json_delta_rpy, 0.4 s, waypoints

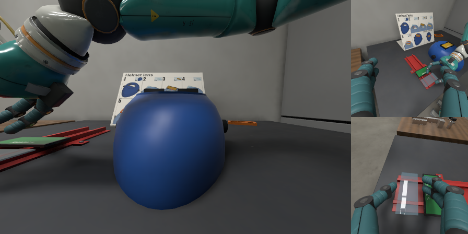R 389 229 56, 15 76 -63, 99 -9 13, 52, tips 0 -35 145, 12 34 146, -12 35 147. L 417 403 264, 65 -62 -45, -68 -73 2, 126, tips 0 75 145, 12 -74 147, -12 -74 147. Base. Head -10 5. Camera 185 -15 87, 98 -17 -9, -17 -99 0

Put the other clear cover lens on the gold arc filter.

{"right": {"position": {"x": -3.3, "y": 3.3, "z": -24.1}, "rotation": {"roll": -0.1, "pitch": -0.3, "yaw": 0.9}, "grip": 0.41, "thumb": {"thumb_x": 0.0, "thumb_y": 0.0, "thumb_z": -0.1}, "index": {"index_x": 0.0, "index_y": 0.3, "index_z": 0.0}, "middle": {"middle_x": 0.0, "middle_y": -0.1, "middle_z": 0.1}}, "base": {"forward": -0.1, "left": 0.1, "turn_left": 0.0}, "head": {"pan": 0.1, "tilt": 0.0}}
